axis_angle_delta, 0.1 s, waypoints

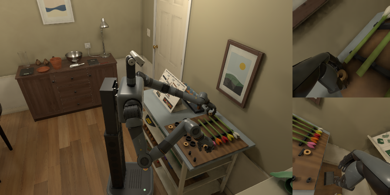R 535 -308 212, -2 0 -100, 100 1 -2, 25, tips 17 26 123, 25 67 125, 6 68 125, -13 40 67. L 754 284 31, -1 -1 -100, -99 -16 1, 30, tips 17 -24 123, 26 -70 124, 6 -72 124, -13 -41 62. Base. Camera 182 -1159 1186, -2 83 -56, 100 3 0

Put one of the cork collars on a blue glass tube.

right position: 0.0 0.0 0.1; rotation: -0.69 -0.18 -0.70 0.8; thumb: 0.0 0.0 0.0; index: 0.0 0.0 0.0; middle: 0.0 0.2 0.0; ring: 0.0 0.0 -0.2
left position: 0.0 -0.1 0.1; gripper: 1.6; thumb: 0.0 -0.8 -0.2; index: 0.0 0.4 -0.1; middle: 0.0 0.6 -0.2; ring: 0.0 0.0 -0.3
base: 0.1 0.0 0.0
